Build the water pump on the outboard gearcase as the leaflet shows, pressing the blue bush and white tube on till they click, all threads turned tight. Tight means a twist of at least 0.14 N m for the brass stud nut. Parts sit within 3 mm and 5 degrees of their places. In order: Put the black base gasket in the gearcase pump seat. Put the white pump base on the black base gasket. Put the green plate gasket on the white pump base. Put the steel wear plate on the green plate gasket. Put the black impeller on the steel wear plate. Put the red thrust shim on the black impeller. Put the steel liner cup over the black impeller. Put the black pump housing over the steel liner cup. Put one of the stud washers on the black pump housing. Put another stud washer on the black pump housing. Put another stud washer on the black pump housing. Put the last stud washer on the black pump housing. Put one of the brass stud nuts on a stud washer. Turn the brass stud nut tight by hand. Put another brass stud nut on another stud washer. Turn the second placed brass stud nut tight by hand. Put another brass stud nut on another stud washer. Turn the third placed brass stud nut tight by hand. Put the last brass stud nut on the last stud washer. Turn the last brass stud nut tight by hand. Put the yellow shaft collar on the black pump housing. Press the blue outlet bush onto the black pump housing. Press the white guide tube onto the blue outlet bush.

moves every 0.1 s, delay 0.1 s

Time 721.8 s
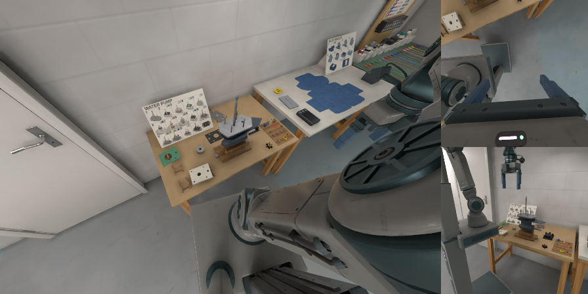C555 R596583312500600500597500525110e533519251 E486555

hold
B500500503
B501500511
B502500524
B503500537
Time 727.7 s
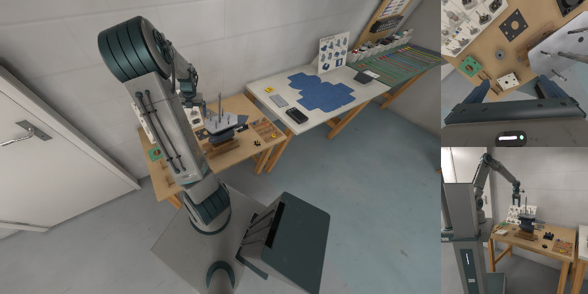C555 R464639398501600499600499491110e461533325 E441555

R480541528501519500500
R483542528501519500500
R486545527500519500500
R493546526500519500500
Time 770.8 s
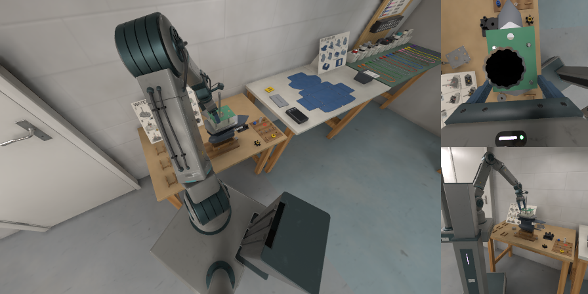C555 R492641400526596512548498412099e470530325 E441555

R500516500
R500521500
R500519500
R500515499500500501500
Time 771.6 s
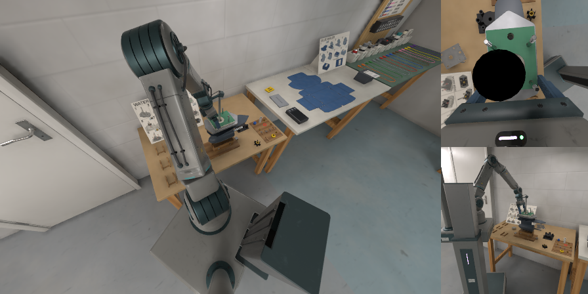C555 R492651400525596512548498412099e468534331 E441555

R500501500
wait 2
R500501500499500499510
R500501500499500499507
hold
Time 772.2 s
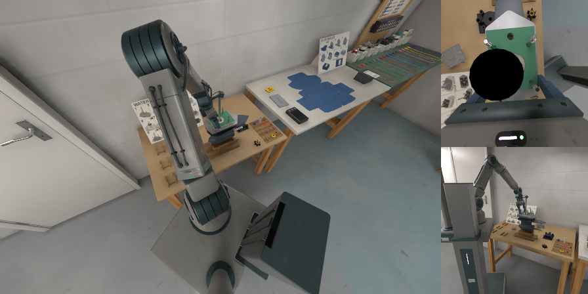C555 R492651400525596512548498412107e467534331 E441555

hold
R497497498
R491492494
R483486490
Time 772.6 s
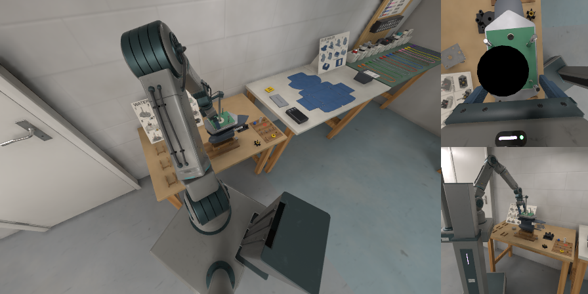C555 R492651400526596511548497412106e467534331 E441555

R476480486
R477476482
R485475477
R496474472
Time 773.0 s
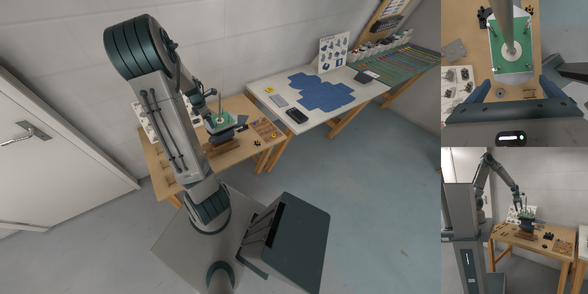C555 R483644395526596511548498412106e466529321 E441555

R503475470
R507475469
R508475469
R508477470500500500500
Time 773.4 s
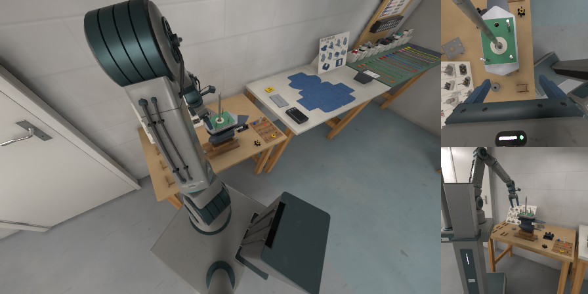C555 R483633382525596512548498412106e473522307 E441555

R507480474
R505486482
R502493492
hold
